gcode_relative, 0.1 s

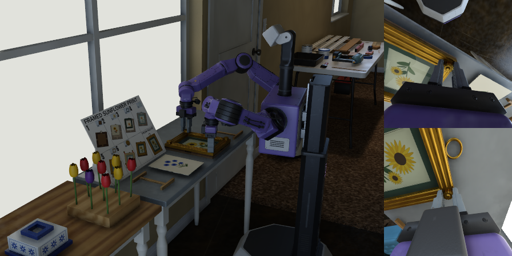R 545 -15 47, 0 1 -100, 98 -19 0, 24. L 346 192 45, 0 0 -100, -20 98 0, 24. Base. Camera -247 2170 881, 31 -89 -34, -94 -33 0

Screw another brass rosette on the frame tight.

T1 G91 G1 X0.0 Y0.0 Z0.0 A-0.2 B0.1 C-7.8 S12.7
T2 G91 G1 X0.0 Y0.0 Z0.0 A0.0 B-0.1 C-7.6 S12.9
